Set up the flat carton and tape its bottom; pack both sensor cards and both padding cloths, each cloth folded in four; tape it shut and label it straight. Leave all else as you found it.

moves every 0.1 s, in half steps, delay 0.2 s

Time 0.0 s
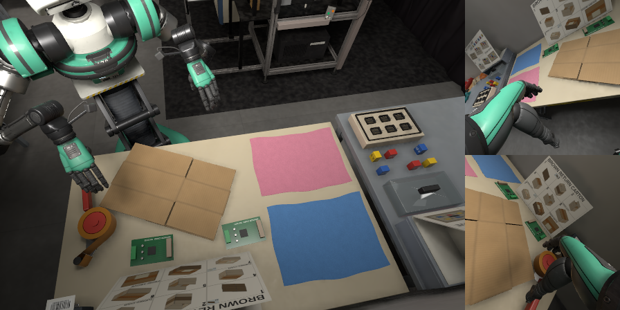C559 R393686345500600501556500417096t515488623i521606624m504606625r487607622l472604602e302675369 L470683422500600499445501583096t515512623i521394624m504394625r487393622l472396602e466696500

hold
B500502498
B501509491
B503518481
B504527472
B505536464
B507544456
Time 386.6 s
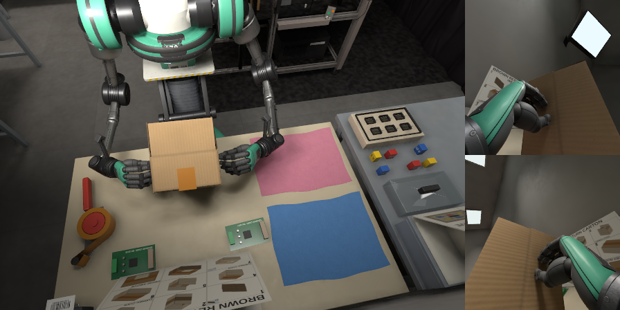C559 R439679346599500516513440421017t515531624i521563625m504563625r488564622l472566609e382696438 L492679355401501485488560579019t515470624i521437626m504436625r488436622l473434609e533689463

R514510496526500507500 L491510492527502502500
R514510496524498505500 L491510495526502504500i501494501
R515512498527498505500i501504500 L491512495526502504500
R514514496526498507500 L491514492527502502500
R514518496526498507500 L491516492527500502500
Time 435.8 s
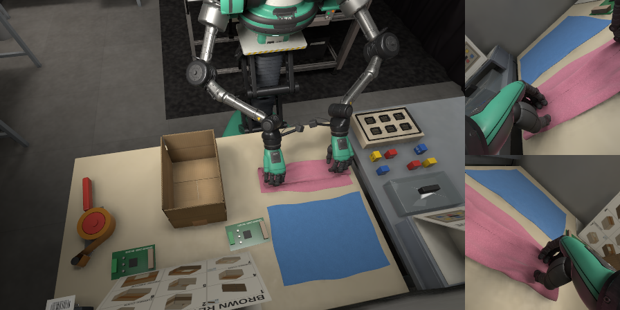C559 R542725361501600498517498402018t516532623i521566625m504565625r488563622l472564610e471674440 L595724372500600494483505598020t515470624i521436626m505436625r488436622l472434609e643664465

Rt500505498i500495499m500497500r500497500l500497500 Lt500501500
Rt500500501i500498500m500498501r500497500
Rt500498501i500499500m500499501 Lt500503501i500496500m500497500r500498500l500498500
R500512497t499494502i500501501m500502501r500502500l500502500 L503514500t500504501
R500512497504500501500t499489503i500504501m500504501r500505500l500505500 L503514497t500506501i500494500m500494500r500496500l500496500
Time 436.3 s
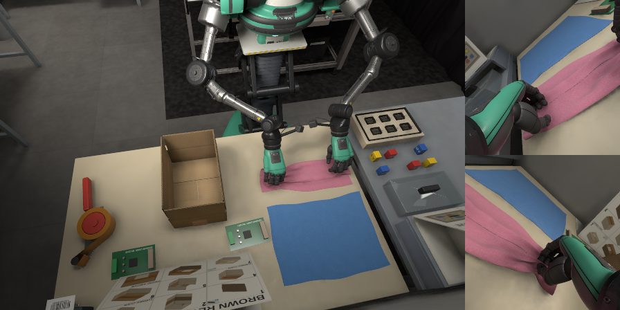C559 R542726361501600497517497402001t516543621i521560624m504560624r488559622l472561610e471674440 L595724371500600495483505598020t515471624i521436626m504436625r488435622l473433609e643664465

R498512496t499483503i500510502m500510502r500509500l500510500 L504514495t501507500i500495499m500495500
R500512494t499488503i501507502m500507502r500505500l500505500 L505516494503500500500t501508500i499495499m500495500r500497500l500497500
R500512494t499483502i501513502m500512502r500508500l500508500 L505514494t501509501i499495500r500497500l500497500
R501514496t499488501i501508501m500507501r500503500l500502500 L502514494t500510501i500494500m500496500r500496500l500496500
R500514494t500484501i500513501m500512501r500507500l500506500 L502514494t500510501i500495501
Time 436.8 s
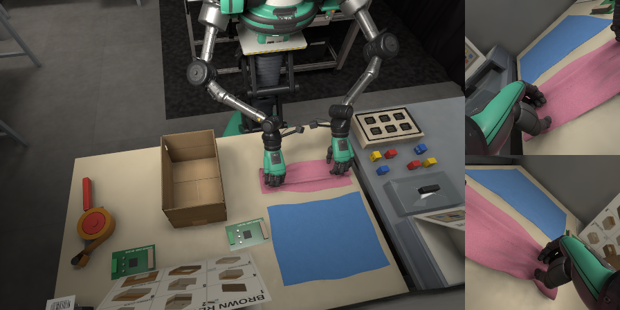C559 R542725360501600498518498402019t515531624i521564625m504565625r488567622l472569610e472673440 L596724370500600496483504598031t515475623i521429624m504430625r488431622l473429609e642664465

Rt500486500i500511500m500510500 Lt500509501m500497501l500498500
R500514497t500487500i500510500 Lt501508501i500501501
Rt500489501i500507500m501506501 L503516500t501496500i500502500m500501500r500503500l500503500
Rt501498501i500502500m500503501r500498500l500499500 Lt501487498i500506499m500503499
Rt502514498i500493499m500497500r500497500l500497500 Lt502479496i500510498m500505499
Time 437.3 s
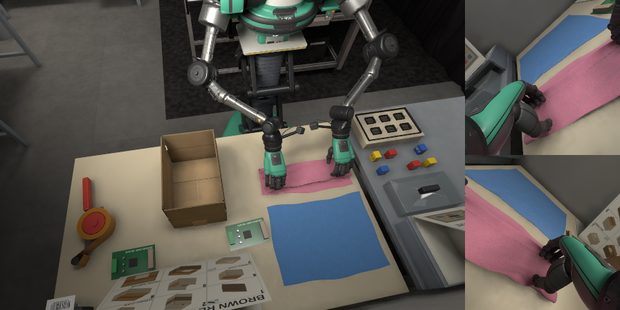C559 R542725359501600498518498402043t514518623i521577625m504577625r488574622l472576610e472673439 L596724369500600496483504598039t515479624i521425626m504427625r488427622l473425609e642663464

Rt503529493i500484498m500492499 Lr500502500
Rt504540486i499478495m500489497 Lt501493499i500505500m500503500r500503500l500503500
Rt502526491i499484497m500491499r500498500l500498500 L500512503503500500500t499503501m500502500r500504500l500504500
Rt500506499i500492499m500495500r500494500l500495500 Lt499506502i500501501m500501501r500504500l500505500
Rt499496503i500496500m500498501r500494500l500494500 Lt499506502r500503500
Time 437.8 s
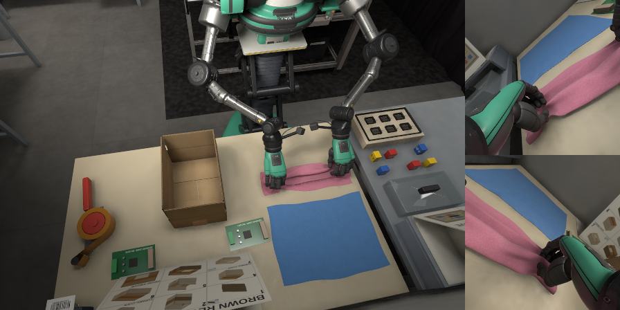C559 R543726358501600498518498402002t517549616i521563623m504568622r488571622l472573610e473673439 L596724369500600495483505598014t517461621i521432624m504432624r488432622l473430609e642664464

Rt499494504i500496500m500498501r500493500l500494499 Li500500501
Rt499492504i500498500m500499501l501495499 Lt500503501r500501500l500501500
Rt499492504i500500501r500496500 Lt500503501m500501500r500501500l500501500
Rt499493503l500497500
Rt500494502i500502501m500501501r500498500 Lt500503501r500501500l500501500
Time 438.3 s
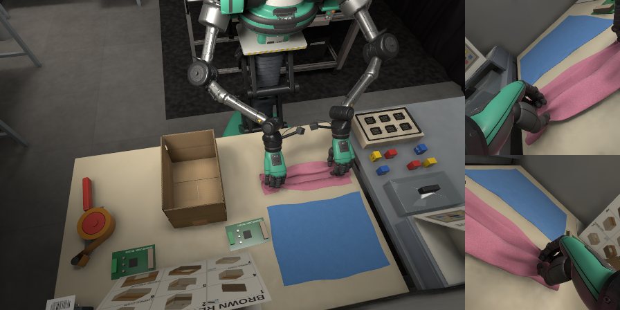C559 R543726358501600498518498402005t516542621i521560623m504564623r488563622l472565609e473673439 L596724369500600495483505598020t516467623i520432625m504433625r488436622l473434609e642664464

Rr500498500
Rt500495501m500501501
Ri500502501
Rt500496501i500503501
Rt500496501m500501501 Li500499500
R500502497500500500500 L500502497500500500500
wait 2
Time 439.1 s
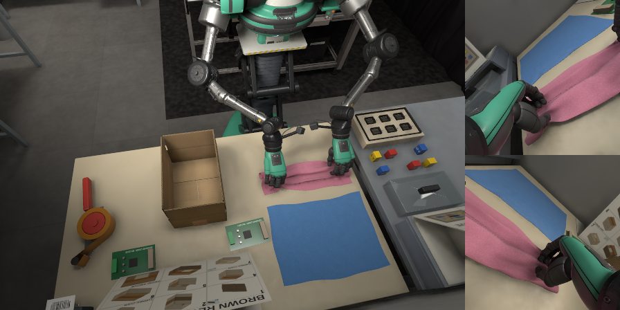C559 R543726359501600498518498402012t516536623i520561624m504564624r488560622l472562609e473673439 L596724369500600495483505598021t516468623i520432625m504433625r488437622l473435609e642664464

hold
hold
R500500500 L500500500
hold
hold
hold
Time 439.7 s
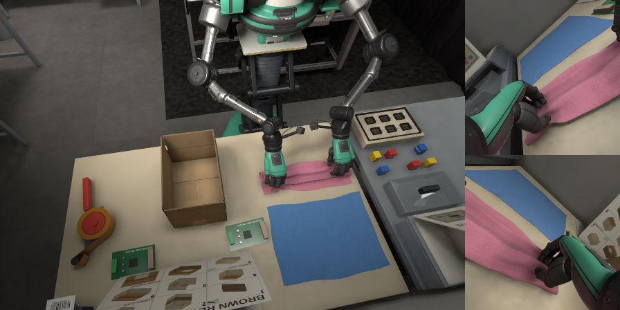C559 R543725358501600498518498402015t516533623i520563625m504565625r488560622l472562609e472673439 L596724369500600495483505598022t515470624i520432625m504434625r488437622l473435609e642664464

Lt500501500l500501500
R500506500t500497501i501502501m500502501r500502500l500502501 L500506500t500503500m500499500r500499500l500499500
R499512502502500501500t500491501i501507501m500506501r500509500l500508501 L500512503503500500500t500507501i501497500m500495501r500493500l499493500
R497512503t499487501i500511501m500510501r500510500l500512501 L502514504t500510501i501494500m500492501r500489500l500489500
Rt500486500i500512500m500510500r500513500l501510500 Lt500511501r500490500l500489500
R497514500t500488500i500510500m500508500r500509500l501508499 Lt500512500i500495500m500494500r500494500l500494500
Rt500490500i500508500m500506500l500505499 Lt500512500i500496500m500495500
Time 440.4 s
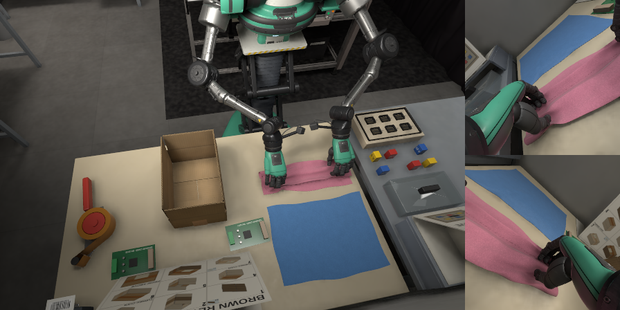C559 R543725359501600498518498402025t515528624i521567625m504569625r488567622l472570610e473673439 L596724369500600495483505598027t515472624i521429625m504430625r488431622l472429609e642664464

Rt500490501m500505501 Lt500513501m500495500
Rt500490501i500506500 L500512503t500512502i500496501m500496501r500499500l500499500
R497512500t500486501i500509500m500508501r500504500l500504500 Lt500516502i500492501m500493501r500495500l500495500
R497510500t500488501i500507500m500506501r500502500l500502500 L500510503t500514502i500495501m500495501r500498500l500498500
R497508500t500486501i500508501m499509501r500504500l500504500 L500508503t500517500i499493500m500493500r500496500l500496500
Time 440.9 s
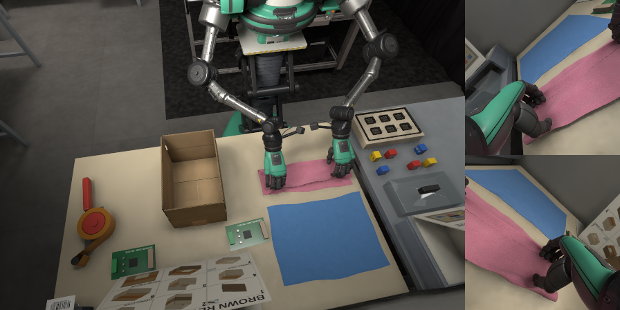C559 R542725359501600498518498402041t515520623i521576625m504576625r488576622l472578609e472673439 L596724369500600496483504598040t515479623i521425625m504424625r488425622l473423609e642664464

R499506502t500488500i500505500 L500508503t501515500i500498500
R499502502t500489500i500503500 L502504501t501512499m500500499
R499500502t501500500i500501500m500501500r500498500l500498500 L502502501t501498500i500502500m500501500r500502500l500502500
R500498500t501518499i500493500m500496500l500497500 L502498501t501477498i500509499m500506499l500503500
R500496500t502534495i500485499m501491499 Lt502461493i499516497m500509498
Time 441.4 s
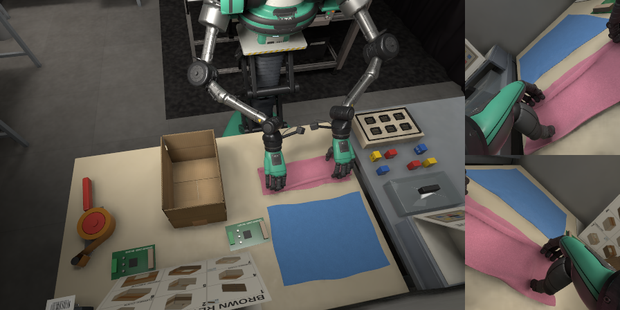C559 R542725359500600499518499402062t515507624i521585625m504584625r488580622l472583609e472673439 L596724369500600497483503599063t515495624i521418626m504416625r488420622l473418609e642663464

Rt503542488i500479497m501488498 L500498500t503457488i499520496m500511498r500502500l500502500
Rt502528491i500483497m500488498r500495500l500495500 Lt502475492m500511499r500507500l500507500
Rt500509498i500491499m500491499r500491500l500491500 L500498500t500496500i500506500m500508500r500510500l500510500
Rt497470509i500510503m500503502r500499500l500499500 Lt498511506i501499502m500505501r500511500l500511500
Rt497458509i500520503m500511502r500507500l501507500 Lt498514506i501498502r500509500l500508500
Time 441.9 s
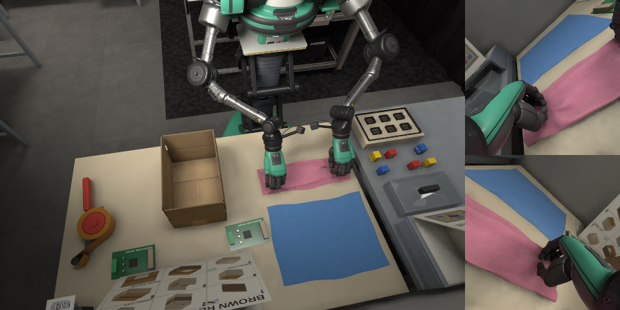C559 R542725359500600499518499402005t518548616i521565623m504572624r488577622l472579609e472673439 L596724369500600496483504599002t518451615i520438622m504429623r488424622l473423609e642663464

Rt498469505i500516501l501508500 Lt499511504m500502501r500506500l500506500
R500500500t500488500i500507500l500505500 Lr500504500
R500498500t500502500i500498500m500499500r500499500l500499500 L500498500t500503502i500499501
R501490498503500500500t500502500i500499500m500499500r500500499l499500500 L500492497502500501500t500506502i500496501m500497501r500497500l500497500
R501482496t500503500i500498500m500498500r500498500l500499500 L500482494503500500500t499506502m500498501r500496500l500496500
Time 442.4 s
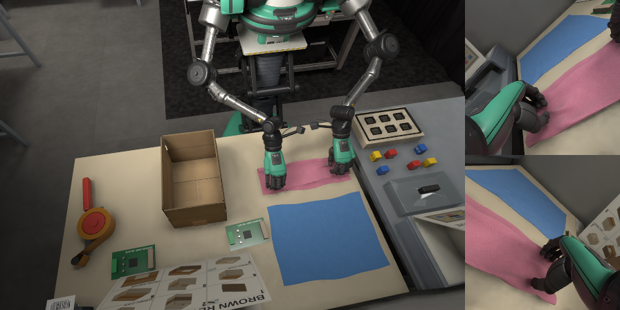C559 R542725359500600499518499402053t515512624i521581625m504580625r488580622l473582609e472673439 L596723369500600496483504599014t516465622i521437624m504435624r488438622l473435609e642663464

R502472491i500499500r500499500l500499500 L501472490504500501500t499512501i500491500m500492500r500490500l500490500
R503466487500502500500t500502500i500498500m500498500r500498500 L502466486504500501500t500505500i500498500m500499500r500496500l500496500
R502466483t500505500i500497500r500494500l500494500 L504468483504500501500t500507500i500495500m500495500r500493500l500493500
R501470480t500501500i500498500r500499500l500499500 L506472478503500500500t500502500i500499500m500499500r500498500l500498500
R500474479502500501500t500504500i500497500m500499500 L508474478t500506500i500494500m500494500r500494500l500494500
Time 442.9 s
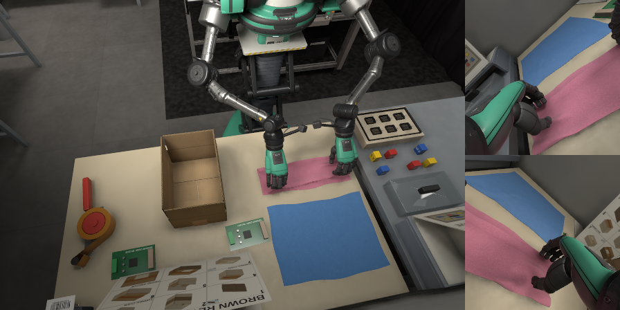C559 R543719357500600500517500401047t515516624i521578625m504577625r488578622l472580609e473671437 L596718368500600499483501599032t515476624i521430625m504430625r488430622l473428610e642661462

R495474475t500499500i500499500r500501500l500501500 L513476476t500502500i500498500m500498500r500498500l500499500
R492478472t500499500 L518478473t500503500i500497500m500497500r500497500l500497500
R489478470t500499500m500499500r500499500l500499500 L521480473i500499500l500499500
R488480465t500501500 L523482470
R485482463i500499500m500499500r500499500l500499500 L528484468t500500501i500501500m500501500r500501500l500501500
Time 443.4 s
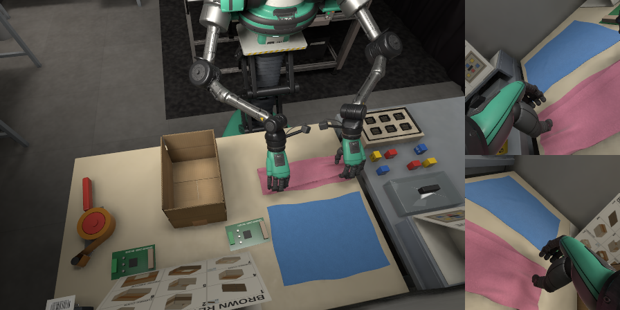C559 R542713351500600501517501401042t515518624i521575625m504576625r488576622l472578609e475668434 L599712362500600500483500599040t515480624i521426625m504426625r488425622l473423610e640658459

R485488466 L528490468t500499500m500501500r500501500
R485490468 L525492471t500499500
R488494474 L518496479
R490494481 L516496485
R495496490 L509498492
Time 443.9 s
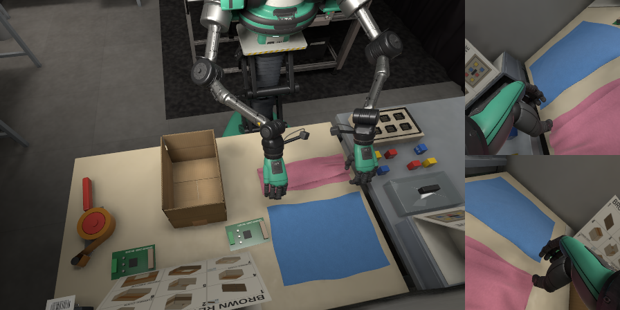C559 R538709342500600501517501401040t515519624i521574625m504575625r488575622l472577609e478664430 L605709354500600500483500599040t515480624i521426625m504426625r488425622l473423610e638656455

hold
R500500500
hold
hold
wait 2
L499500502
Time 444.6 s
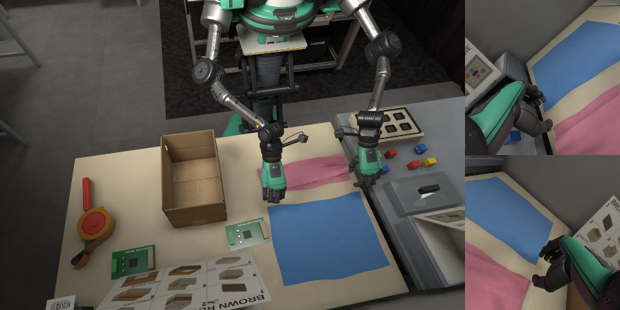C559 R537708339500600500517501401040t515519624i521574625m504575625r488575622l472577609e479663429 L607708351500600500483500599040t515480624i521426625m504426625r488425622l473423610e637655454

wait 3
R496500520t500502500i500499500r500499500l500499500 L496500520t500499500i500501500m500501500r500501500e518498510
R493502542t500507499i500496500m500498500r500498500l500497500 L492500543t500498500i500502500m500502500r500502500l500501500
R489506562t500502500i500498500m500499500r500498500e449518525 L488504566t501494499i500503500m500501500l500502500
R488506569t501510498i500494499m500497499r500497500l501497500 L486506578t500498500i500502500m500502500r500503500l500500499
R487512570t500500501i500499500m500498500 L487512576t500495500i500502500l500503500
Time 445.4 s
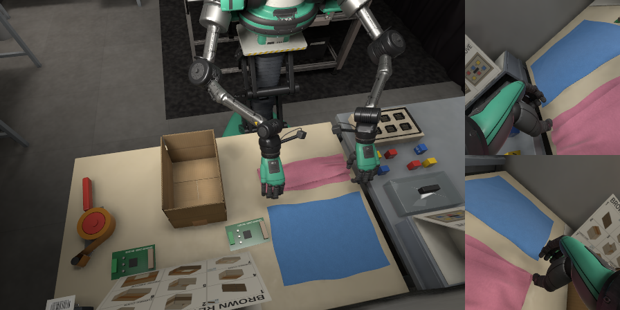C559 R536709345500600500517500401035t515523624i521572625m504574625r488574622l472575609e475665431 L606709357500600500483500599037t515479624i521427625m504427625r488427622l473424610e641655457

R489518562t500503500i500498500m500499500r500497500l500498500 L488514566t501489498i500506499m500504499r500503500l500503500
R491522550t500510498i500494499m500497500 L490518555t500499500i500501500m500501500
R493526539t499500500i500499500m500496500r500498500l500498500 L492522543t500493498i500505499m500503499r500502500l500503500
R495528527t500502500i500499500m500499500l500498500 L494526532t499505501i500500501m500501501l499501500
R497530519t500494502i500503501m500498501 L496528520t500499500i500501500m500500501l499501500
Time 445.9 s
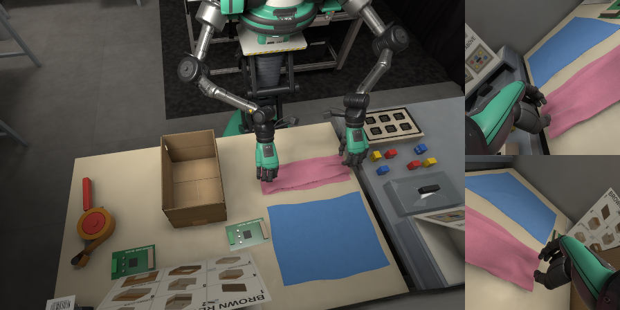C559 R533713360500600500517500401022t515531623i521566625m504571625r488570622l472572609e464669439 L603712374500600499483501599026t516471623i521432625m504430625r488430622l473428609e650658467

R499534510m500499500 L496530510t501492499i500504500m500502500l500501500
R500536503t500497500 L499534504t500503501i500499500m500501500e494506500
R500532500 L500532500e494504498
R500524500 L500524500500498500500
R499514502 L500516503
